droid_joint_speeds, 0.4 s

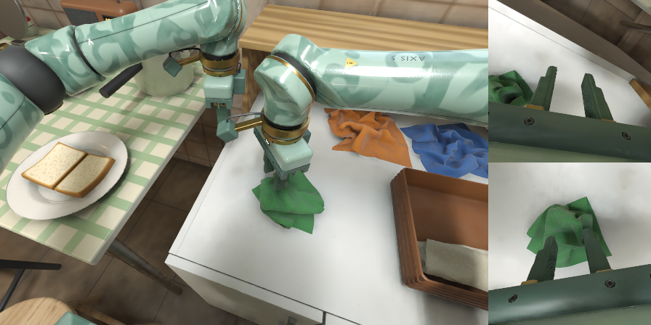R joints 118 4 -99 93 -112 97 -72, 496 48 93, 0 0 -100, 77 64 0, 34. L joints 103 37 -75 94 129 -126 26, 591 186 119, 0 0 -100, 97 26 0, 34. Torso joints 129. Base. Head 19 52. Camera 243 24 450, 59 20 -79, 32 -95 0

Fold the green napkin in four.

[0.04, 0.12, -0.02, 0.22, 0.02, -0.05, -0.28, 0.69, 0.07, -0.04, -0.15, -0.02, -0.07, 0.20, 0.64, 0.69, 0.000, 0.000, 0.000, 0.000, 0.00, 0.00]
